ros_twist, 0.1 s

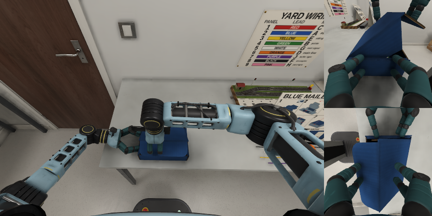R 364 29 951, 6 -1 -100, 100 -1 6, 70, tips 18 -43 131, 19 43 131, -19 44 131, -19 -43 131. L 404 125 860, 1 -96 -29, -100 -1 0, 60, tips 19 38 131, 19 -38 131, -19 -38 131, -19 38 131. Base. Head 1 53. Camera 124 1 1503, 60 1 -80, 2 -100 0

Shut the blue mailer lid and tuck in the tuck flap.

right_twist: {linear: {x: 0.065, y: 0.005, z: -0.073}, angular: {x: 0.00, y: -0.53, z: -0.01}}
right_gripper: {position: 0.070}
right_thumb: {thumb_x: 0.000, thumb_y: 0.000, thumb_z: 0.000}
right_index: {index_x: 0.000, index_y: 0.000, index_z: 0.000}
right_middle: {middle_x: 0.000, middle_y: 0.000, middle_z: 0.000}
right_ring: {ring_x: 0.000, ring_y: 0.000, ring_z: 0.000}
left_twist: {linear: {x: 0.000, y: 0.000, z: 0.000}, angular: {x: 0.00, y: 0.00, z: 0.00}}
left_gripper: {position: 0.060}
left_thumb: {thumb_x: 0.000, thumb_y: 0.000, thumb_z: 0.000}
left_index: {index_x: 0.000, index_y: 0.000, index_z: 0.000}
left_middle: {middle_x: 0.000, middle_y: 0.000, middle_z: 0.000}
left_ring: {ring_x: 0.000, ring_y: 0.000, ring_z: 0.000}
cmd_vel: {linear: {x: 0.000, y: 0.000}, angular: {z: 0.00}}
head: {pan: 0.00, tilt: 0.00}
